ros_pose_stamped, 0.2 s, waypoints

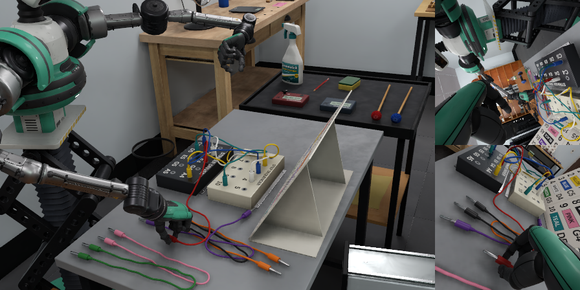R 389 -337 824, -5 4 -100, 62 79 0, 2, tips 15 35 124, 16 58 124, 7 45 63, -10 43 56, -22 42 51. L 562 202 1074, 26 -86 -43, 95 30 -1, 8, tips 15 -30 124, 15 -63 125, 6 -43 74, -10 -40 66, -22 -39 59. Base. Camera 580 -1249 1550, -6 89 -46, 100 3 -7
right_pose: {position: {x: 0.3887, y: -0.3368, z: 0.8242}, orientation: {x: -0.325, y: -0.945, z: -0.010, w: 0.030}}
right_gripper: {position: 0.0019}
right_thumb: {thumb_x: 0.0154, thumb_y: 0.0348, thumb_z: 0.1237}
right_index: {index_x: 0.0162, index_y: 0.0585, index_z: 0.1244}
right_middle: {middle_x: 0.0068, middle_y: 0.0448, middle_z: 0.0629}
right_ring: {ring_x: -0.0098, ring_y: 0.0432, ring_z: 0.0560}
right_little: {little_x: -0.0220, little_y: 0.0421, little_z: 0.0508}
left_pose: {position: {x: 0.5625, y: 0.2021, z: 1.0745}, orientation: {x: 0.499, y: 0.683, z: -0.320, w: 0.427}}
left_gripper: {position: 0.0084}
left_thumb: {thumb_x: 0.0153, thumb_y: -0.0299, thumb_z: 0.1241}
left_index: {index_x: 0.0152, index_y: -0.0633, index_z: 0.1254}
left_middle: {middle_x: 0.0063, middle_y: -0.0433, middle_z: 0.0741}
left_ring: {ring_x: -0.0099, ring_y: -0.0404, ring_z: 0.0658}
left_little: {little_x: -0.0215, little_y: -0.0388, little_z: 0.0594}
base: {forward: 0.0000, left: 0.0000, turn_left: 0.000}

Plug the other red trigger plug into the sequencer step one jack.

right_pose: {position: {x: 0.3884, y: -0.3376, z: 0.8159}, orientation: {x: -0.378, y: -0.925, z: -0.011, w: 0.029}}
right_gripper: {position: 0.0000}
right_thumb: {thumb_x: 0.0177, thumb_y: 0.0466, thumb_z: 0.1197}
right_index: {index_x: 0.0176, index_y: 0.0479, index_z: 0.1205}
right_middle: {middle_x: 0.0068, middle_y: 0.0449, middle_z: 0.0629}
right_ring: {ring_x: -0.0101, ring_y: 0.0426, ring_z: 0.0559}
right_little: {little_x: -0.0214, little_y: 0.0413, little_z: 0.0513}
left_pose: {position: {x: 0.5625, y: 0.2022, z: 1.0744}, orientation: {x: 0.499, y: 0.683, z: -0.320, w: 0.426}}
left_gripper: {position: 0.0085}
left_thumb: {thumb_x: 0.0151, thumb_y: -0.0294, thumb_z: 0.1245}
left_index: {index_x: 0.0152, index_y: -0.0631, index_z: 0.1259}
left_middle: {middle_x: 0.0062, middle_y: -0.0434, middle_z: 0.0740}
left_ring: {ring_x: -0.0099, ring_y: -0.0403, ring_z: 0.0652}
left_little: {little_x: -0.0210, little_y: -0.0395, little_z: 0.0588}
base: {forward: 0.0001, left: 0.0000, turn_left: 0.000}
